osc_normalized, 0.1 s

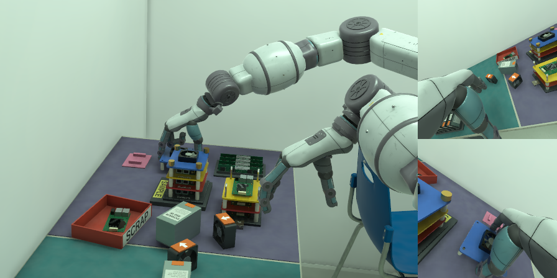R 829 -619 37, 0 0 -100, 96 -26 0, 58, tips 22 6 153, 22 116 156, 9 54 81. L 641 -50 179, 0 0 -100, -100 0 0, 119, tips 22 14 152, 30 -130 154, 6 -130 154. Camera 1000 915 695, -15 -92 -36, -99 15 5

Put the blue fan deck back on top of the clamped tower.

[-0.001, 0.000, 0.046, 0.000, 0.000, 0.000, 0.26, 0.000, 0.000, 0.000, 0.000, 0.000, 0.000, 0.000, 0.007, -0.006, 0.000, 0.000, 0.000, 0.000, 0.000, 0.000, -1.00, 0.000, 0.000, 0.000, 0.000, 0.000, 0.000, 0.000, 0.000, 0.000]
